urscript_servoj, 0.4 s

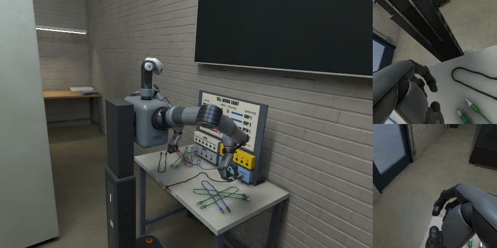R joints 97 113 -123 119 -101 95 31, 291 -491 226, 19 -48 -86, -98 -4 -20, 8, tips 17 29 108, 25 63 109, 6 44 75, -13 40 67. L joints 88 65 -116 116 -65 51 72, 337 122 139, 22 5 -97, 88 43 22, 8, tips 17 -29 107, 25 -63 108, 6 -44 75, -13 -41 67. Torso joints 746. Base. Camera -542 -1182 807, 58 77 -27, 81 -59 6
servoj([1.6864, 1.9716, -2.1408, 2.0705, -1.7582, 1.6572, 0.5474]) # right
rq_move(233) # right
set_thumb([0.017, 0.029, 0.108]) # right
set_index([0.025, 0.063, 0.109]) # right
set_middle([0.006, 0.044, 0.075]) # right
set_ring([-0.013, 0.040, 0.067]) # right
servoj([1.5439, 1.1296, -2.0207, 2.0177, -1.1313, 0.8866, 1.2537]) # left
rq_move(234) # left
set_thumb([0.017, -0.029, 0.107]) # left
set_index([0.025, -0.063, 0.108]) # left
set_middle([0.006, -0.044, 0.075]) # left
set_ring([-0.013, -0.041, 0.067]) # left
set_torso([0.746])
set_base([0.000, 0.000, 0.0000])

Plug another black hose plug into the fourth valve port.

servoj([1.6879, 1.9737, -2.1394, 2.0707, -1.7574, 1.6601, 0.5452]) # right
rq_move(231) # right
set_thumb([0.017, 0.028, 0.108]) # right
set_index([0.026, 0.063, 0.109]) # right
set_middle([0.006, 0.044, 0.074]) # right
servoj([1.5984, 0.8111, -2.1655, 2.0842, -0.8212, 0.3489, 1.5938]) # left
set_thumb([0.018, -0.028, 0.108]) # left
set_index([0.025, -0.064, 0.108]) # left
set_middle([0.006, -0.043, 0.074]) # left
set_torso([0.745])
set_base([0.000, 0.000, 0.0003])
